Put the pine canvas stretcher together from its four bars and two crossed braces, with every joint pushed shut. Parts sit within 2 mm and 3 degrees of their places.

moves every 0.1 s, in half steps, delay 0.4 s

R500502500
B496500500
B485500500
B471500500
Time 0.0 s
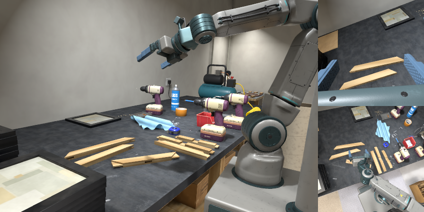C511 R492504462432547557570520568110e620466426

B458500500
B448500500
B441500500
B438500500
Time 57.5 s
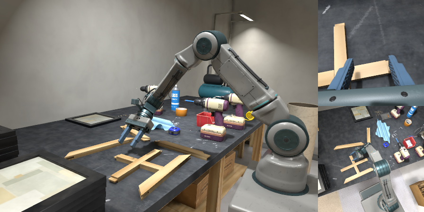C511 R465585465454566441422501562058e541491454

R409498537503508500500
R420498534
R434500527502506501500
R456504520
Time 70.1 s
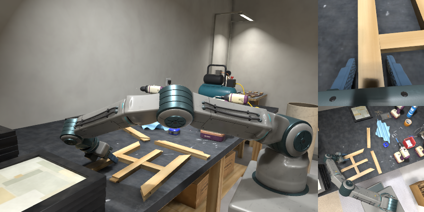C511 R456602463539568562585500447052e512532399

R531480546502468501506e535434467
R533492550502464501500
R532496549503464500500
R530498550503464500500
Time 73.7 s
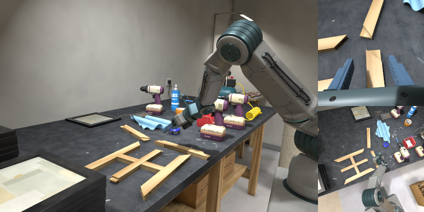C511 R518582502439564547561500580058e559488407

hold
hold
hold
hold
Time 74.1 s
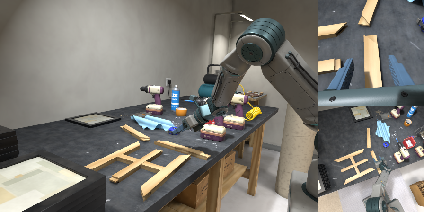C511 R524582499439564547561500580058e565488403

R501506498
R519520487
R538540475
R546556466
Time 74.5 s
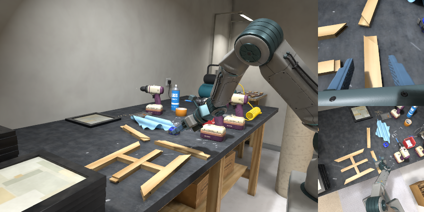C511 R524582499439564547561500580058e565488404

R546562466
R536564473
R522560484
R509552492
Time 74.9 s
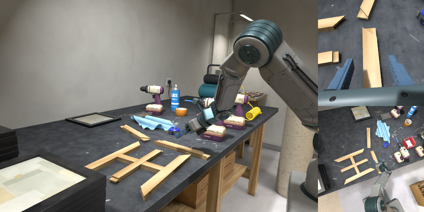C511 R531587494439564547561500579058e563491402

R503542497
R502526501
hold
hold
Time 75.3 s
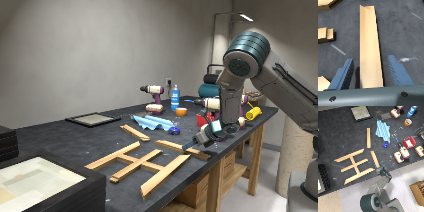C511 R536598490439564547561500579058e556499402

R498508499498500499460
R500508500498500499460
R500508500500500500460
R501508498500500500490
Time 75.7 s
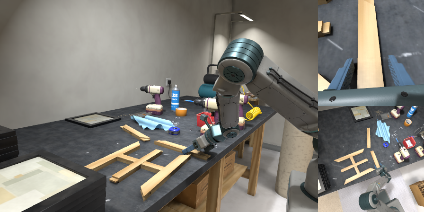C511 R536601491439564547561500579058e554501403

R500508500500500500490
R500508500500500500490
hold
hold
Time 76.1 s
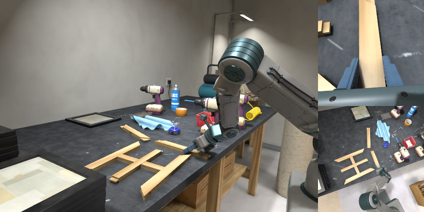C511 R536601490439564547561500579038e555501403

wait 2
R500484500
R498460496
R487448481
R471454464
R460474452502498501500
R460494452
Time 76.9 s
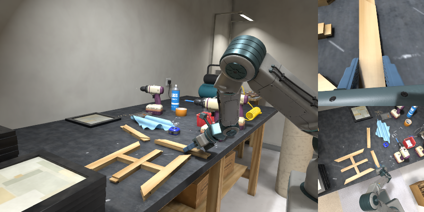C511 R536596490439565546561500579038e558496402

R475504470
hold
hold
hold
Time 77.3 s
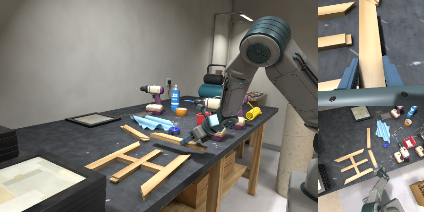C511 R529588481439564546560500580038e565489392

R477508472499498502500
R452508442
R438508425500498500500
R435508419500496500500
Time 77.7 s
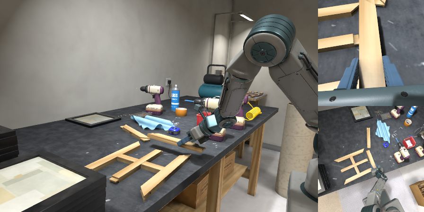C511 R528588480439564546560500580038e566488390

R434508421500496500500
R434506421500496500500
R434506418
R434508418500496500500
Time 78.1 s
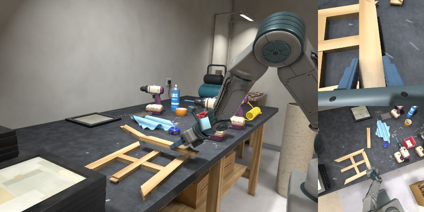C511 R516588466438564545558500581038e568489379

R434508418
R434506418499496502500
R434506418499496502500
R435506419502496501500
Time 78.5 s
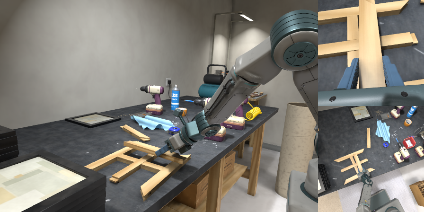C511 R502588449437565543557500582038e572491368

R435508419502496501500
R435508419
R434506421499496502500
R435508422
